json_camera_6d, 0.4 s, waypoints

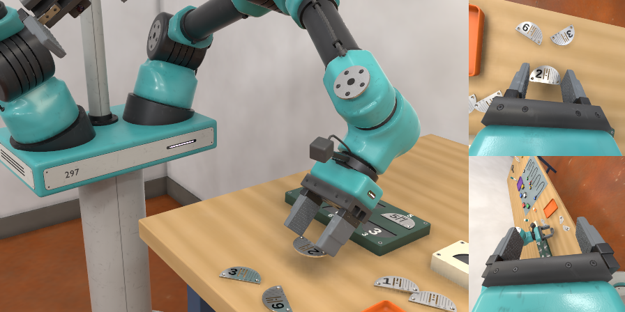R -186 -173 653, 58 67 -46, -75 66 2, 94. L 109 109 747, -55 83 -6, -55 -31 77, 57. Camera 428, 1 -93 -37
{"right": {"position": [-0.186, -0.173, 0.653], "rotation": [-0.319, -0.336, -0.886, -0.750, 0.661, 0.020], "gripper": 0.094}, "left": {"position": [0.109, 0.109, 0.747], "rotation": [-0.621, -0.463, -0.633, -0.554, -0.312, 0.772], "gripper": 0.057}}

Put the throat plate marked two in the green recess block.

{"right": {"position": [-0.186, -0.173, 0.652], "rotation": [-0.320, -0.336, -0.886, -0.751, 0.660, 0.021], "gripper": 0.094}, "left": {"position": [0.155, 0.041, 0.878], "rotation": [-0.679, -0.356, -0.642, -0.562, -0.312, 0.766], "gripper": 0.046}}
